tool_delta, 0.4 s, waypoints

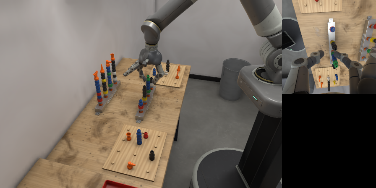R 30 644 998, -5 100 1, -92 -5 39, 30, tips 0 -28 176, 30 125 157, 0 26 178, -30 124 157. Base. Camera 840, -1 60 80, 100 2 0

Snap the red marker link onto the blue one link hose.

R624459558500499509501t500500500i500500500m500500500r500500500 B500500500
